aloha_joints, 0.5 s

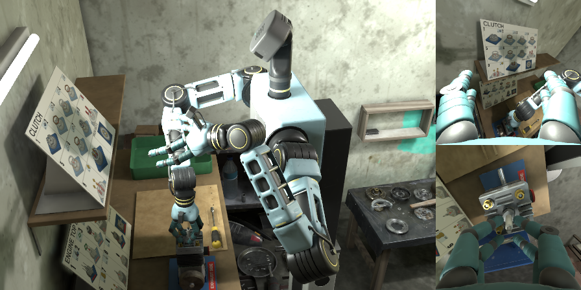R joints 84 5 -112 96 79 -63 -63, 363 70 232, 3 9 -100, -92 38 0, 14, tips 18 -15 131, 19 15 131, -19 15 131, -19 -15 131. L joints 12 70 40 143 -80 69 -58, 384 204 695, 74 -59 -32, -54 -81 24, 112, tips 19 66 131, 19 -66 131, -19 -66 131, -19 66 131. Torso joints 921. Base. Camera 399 1167 1305, -11 -83 -55, -99 16 -3
[0.204, 1.217, 0.703, 2.504, -1.395, 1.196, -1.006, 1.00, 0.019, 0.066, 0.131, 0.019, -0.066, 0.131, -0.019, -0.066, 0.131, -0.019, 0.066, 0.131, 1.470, 0.086, -1.962, 1.670, 1.376, -1.095, -1.097, 0.13, 0.018, -0.015, 0.131, 0.019, 0.015, 0.131, -0.019, 0.015, 0.131, -0.019, -0.015, 0.131, 0.921, 0.000, 0.000, 0.000]

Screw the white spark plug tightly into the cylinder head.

[0.204, 1.216, 0.703, 2.504, -1.395, 1.196, -1.006, 1.00, 0.019, 0.066, 0.131, 0.019, -0.066, 0.131, -0.019, -0.066, 0.131, -0.019, 0.066, 0.131, 1.471, 0.087, -1.962, 1.673, 1.376, -1.096, -1.100, 0.03, 0.018, -0.009, 0.131, 0.019, 0.010, 0.131, -0.019, 0.010, 0.131, -0.019, -0.011, 0.131, 0.921, 0.000, 0.000, 0.000]
